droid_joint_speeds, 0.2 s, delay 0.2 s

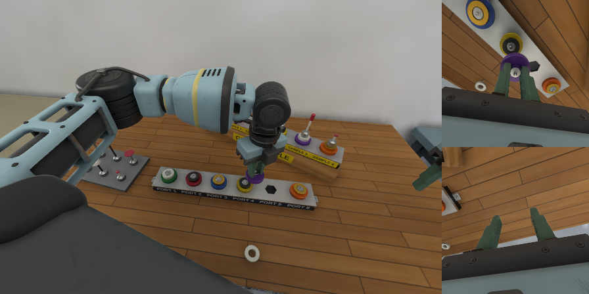R joints 118 47 -93 86 -85 93 -154, 552 -312 178, 0 -1 -100, 21 -98 1, 51. L joints 110 23 -91 97 90 -89 123, 477 68 122, -1 0 -100, 75 -66 -1, 17. Torso joints 453. Base. Head 24 45. Camera 160 33 520, 65 29 -71, 41 -91 0

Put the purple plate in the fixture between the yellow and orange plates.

[0.01, 0.00, 0.00, 0.00, 0.00, 0.01, 0.01, 0.54, -0.07, -0.18, -0.05, -0.24, -0.07, 0.08, -0.05, 1.00, -0.002, 0.000, 0.000, 0.00, 0.00, 0.00]
